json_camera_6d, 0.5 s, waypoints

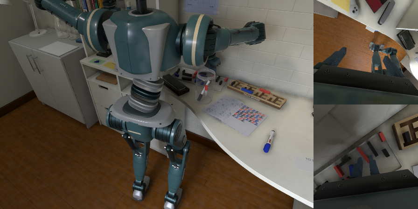R 362 -212 1326, 33 59 74, 59 49 -65, 19. L -247 -427 1185, 5 77 63, 92 20 -33, 110. Base. Camera 756, -5 -78 -63
{"right": {"position": [0.362, -0.212, 1.326], "rotation": [0.742, -0.643, 0.189, 0.585, 0.485, -0.650], "gripper": 0.019}, "left": {"position": [-0.247, -0.427, 1.185], "rotation": [0.380, -0.599, 0.705, 0.924, 0.202, -0.326], "gripper": 0.110}, "base": [0.000, 0.000, 0.000]}

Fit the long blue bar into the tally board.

{"right": {"position": [0.289, -0.220, 1.361], "rotation": [0.768, -0.621, 0.157, 0.543, 0.502, -0.673], "gripper": 0.019}, "left": {"position": [-0.247, -0.427, 1.185], "rotation": [0.380, -0.599, 0.705, 0.924, 0.201, -0.326], "gripper": 0.110}, "base": [0.001, 0.000, 0.000]}
